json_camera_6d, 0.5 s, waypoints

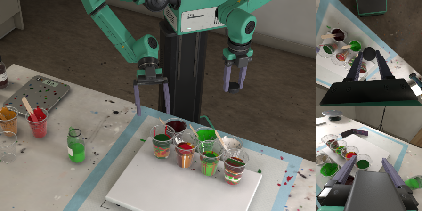R -15 17 1654, 11 92 -37, -99 7 -12, 80. L 237 -62 1667, -2 77 64, 94 -20 26, 39. Camera 1264, 2 -77 -64
{"right": {"position": [-0.015, 0.017, 1.654], "rotation": [0.085, -0.382, -0.920, -0.990, 0.069, -0.120], "gripper": 0.080}, "left": {"position": [0.237, -0.062, 1.667], "rotation": [-0.327, -0.610, 0.722, 0.945, -0.195, 0.263], "gripper": 0.039}}

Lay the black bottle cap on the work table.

{"right": {"position": [0.047, -0.008, 1.655], "rotation": [0.253, -0.419, -0.872, -0.865, 0.305, -0.398], "gripper": 0.080}, "left": {"position": [0.229, -0.033, 1.689], "rotation": [0.037, -0.637, 0.770, 0.999, 0.040, -0.015], "gripper": 0.030}}
